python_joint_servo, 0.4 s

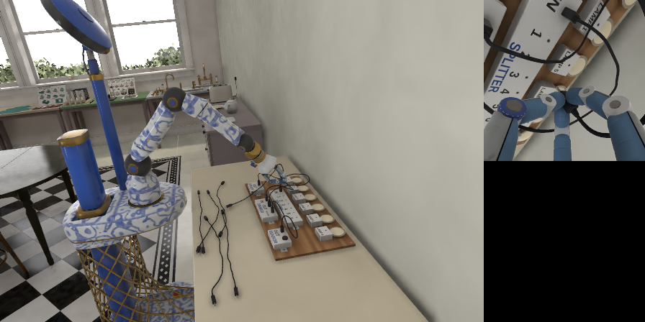R joints 16 33 6 102 35 11 -50, 670 -85 140, 61 3 -79, 79 8 61, 5, tips 0 -8 144, 12 4 146, -11 3 146. Torso joints 566. Base. Camera 347 -1290 750, 12 92 -38, 98 -16 -9
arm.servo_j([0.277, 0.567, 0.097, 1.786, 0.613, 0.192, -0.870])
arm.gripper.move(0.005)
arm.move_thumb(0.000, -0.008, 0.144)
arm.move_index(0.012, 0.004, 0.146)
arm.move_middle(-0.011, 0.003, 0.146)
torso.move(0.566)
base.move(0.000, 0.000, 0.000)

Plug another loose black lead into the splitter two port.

arm.servo_j([0.423, 0.704, 0.285, 1.807, 0.617, 0.018, -0.967])
arm.gripper.move(0.000)
arm.move_thumb(0.000, -0.007, 0.143)
arm.move_index(-0.005, 0.002, 0.137)
arm.move_middle(0.007, 0.001, 0.137)
